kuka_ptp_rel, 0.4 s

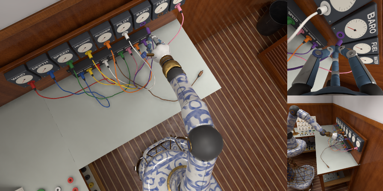R joints 26 30 5 107 -35 -25 82, 701 -193 1082, 91 -9 -41, 13 -87 47, 0, tips 0 -7 148, 4 3 148, -7 5 148. Torso joints 561. Base. Camera 342 50 2018, 16 -9 -98, -50 -87 0

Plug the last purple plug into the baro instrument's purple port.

PTP_REL {A1 9.38, A2 3.23, A3 9.88, A4 -5.98, A5 -23.83, A6 3.78, A7 14.92}
GRIP(5.2)
SET_thumb({thumb_x 0.0, thumb_y 0.3, thumb_z 0.0})
SET_index({index_x 0.4, index_y -0.2, index_z -0.5})
SET_middle({middle_x -0.5, middle_y -0.2, middle_z -0.5})
